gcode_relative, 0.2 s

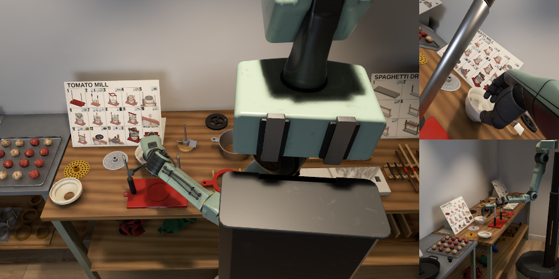R 517 447 893, 35 14 -93, 86 34 38, 30, tips 20 31 148, 31 80 150, 8 81 149, -14 49 80. Base. Camera -397 98 1948, 70 7 -72, 9 -100 -2

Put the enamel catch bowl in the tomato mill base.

G91 G1 X1.0 Y-0.5 Z-13.7 A0.0 B0.0 C0.0 S30.6
